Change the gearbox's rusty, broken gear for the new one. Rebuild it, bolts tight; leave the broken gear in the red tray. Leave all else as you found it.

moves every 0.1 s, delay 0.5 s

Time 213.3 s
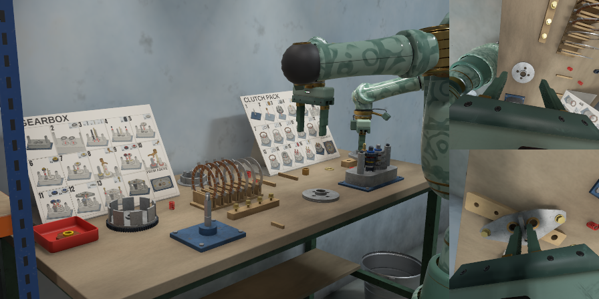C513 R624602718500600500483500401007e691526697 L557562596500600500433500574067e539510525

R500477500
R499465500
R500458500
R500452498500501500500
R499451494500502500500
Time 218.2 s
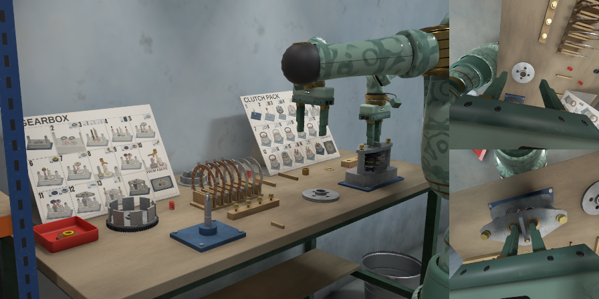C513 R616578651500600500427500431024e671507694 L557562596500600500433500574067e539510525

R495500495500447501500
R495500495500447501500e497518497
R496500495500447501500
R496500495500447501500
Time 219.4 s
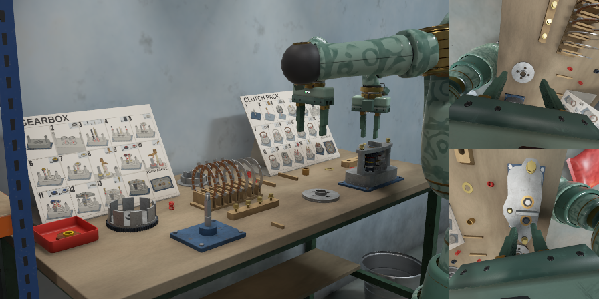C513 R610574645500600500597500476028e667519690 L557562596500600500433500574067e539510525

R495500495500447501500e496516492
R496500495500447501500e496515492
R496500495500447501500e496515491
R496500495500447501500e496516490
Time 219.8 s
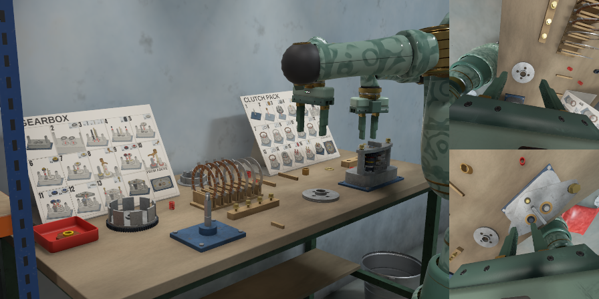C513 R608574643500600500590500544028e666525687 L557562596500600500433500574067e539510525

R495500495500447501500e496516489
R495500495500447501500e496516489
R496501495500447501500e496516488
R496501495500448501500e496516487
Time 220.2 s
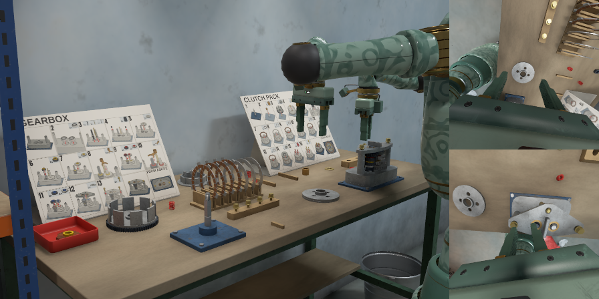C513 R606574641500600500533500595028e664532684 L557562596500600500433500574067e539510525

R496501496500454501500e497511490
R497503497500464501500e498505495
R498507497500476500500
R500511498500488500500
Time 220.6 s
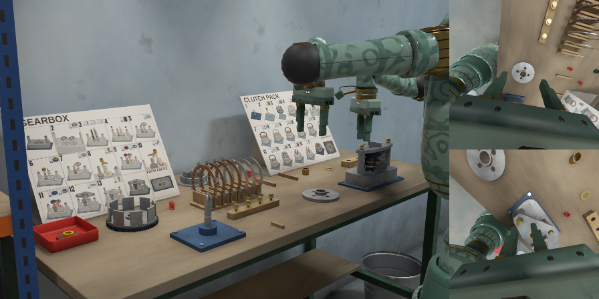C513 R604574639500600500456500590028e662539679 L557562596500600500433500574067e539510525

R501510499
hold
R501501500500500500472
hold
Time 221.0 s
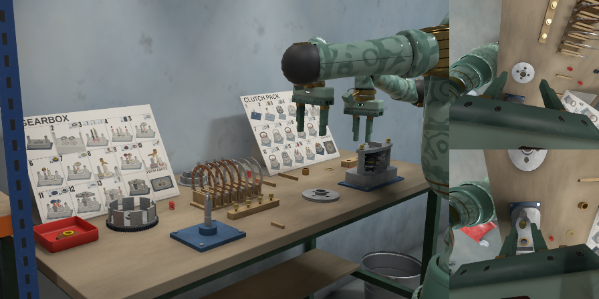C513 R603576637500600500416500554028e661542676 L557562596500600500433500574067e539510525

R499499501
hold
hold
hold
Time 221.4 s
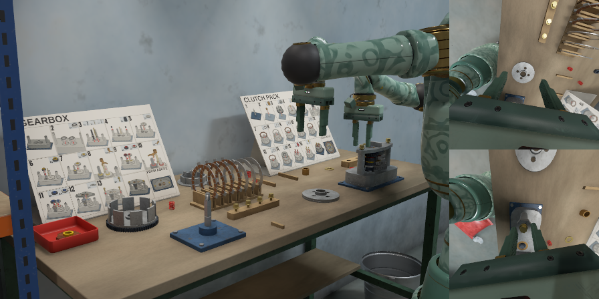C513 R603579637500600499414500551013e662545675 L557562596500600500433500574067e539510525

R499499501501525500500
R499499501501549500500
R499499501501559500500e498485509
R499499501501560499500
R498500501501560499500
R498500501501560499500e498485507
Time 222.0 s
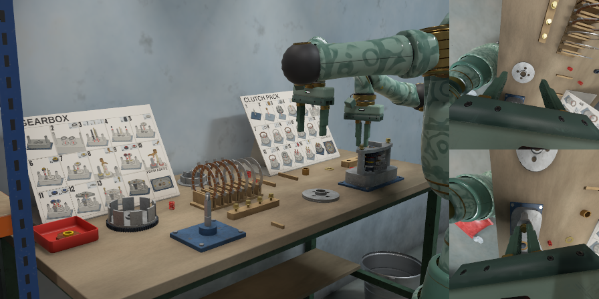C513 R603579637500600499421500561012e662544675 L558562596500600500433500574067e539510525

R498500501501560500500
R498500501501560500500
R499500501500560500500
R499500501500560499500e498486505
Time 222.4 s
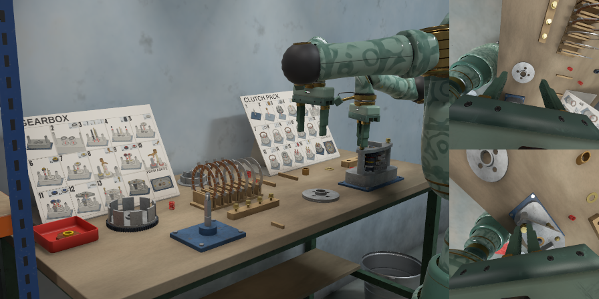C513 R603579637500600500506500600012e661537679 L558562596500600500433500574067e539510525

R499500501501560499500
R499500501501560499500
R499500501501561499500e497486503
R499500501500561499500
